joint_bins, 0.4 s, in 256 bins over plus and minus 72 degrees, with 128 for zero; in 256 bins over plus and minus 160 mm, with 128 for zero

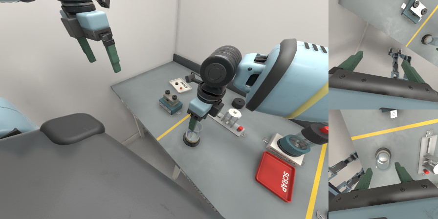R joints 129 4 -94 90 101 -86 10, 447 60 961, 0 0 -100, 97 -25 0, 64. L joints 21 117 32 115 124 -98 37, 369 381 1128, 0 0 -100, 0 -100 0, 110. Torso joints 388. Base. Camera 187 42 1289, 56 35 -75, 53 -85 0

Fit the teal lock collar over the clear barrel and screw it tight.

128 128 128 127 128 128 128 149 128 128 128 128 128 128 128 255 128 151 141 138
